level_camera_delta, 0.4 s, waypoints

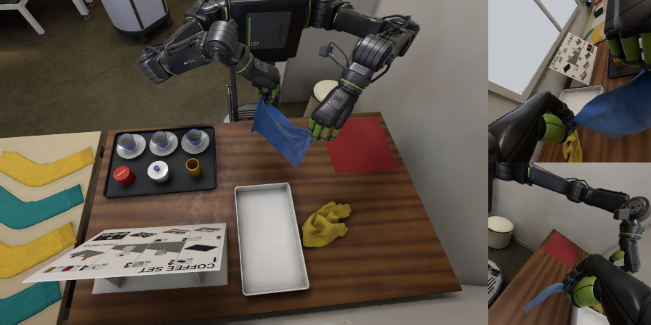R 69 520 493, 7 100 0, 100 -7 1, 0, tips 16 43 123, 21 55 126, 4 52 124, -12 49 122, -28 51 109. L 207 521 353, 1 99 -11, 70 8 71, 0, tips 15 -44 123, 22 -54 126, 4 -50 124, -13 -47 122, -28 -49 110. Base. Camera 802, 1 90 44, 100 -1 0

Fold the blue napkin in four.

R500503499500500500501t501515494i499488495m501497499r500500500l500500500 L500501499500500500500t502484492i498511495m500504499r500500500l500500500 B500500500
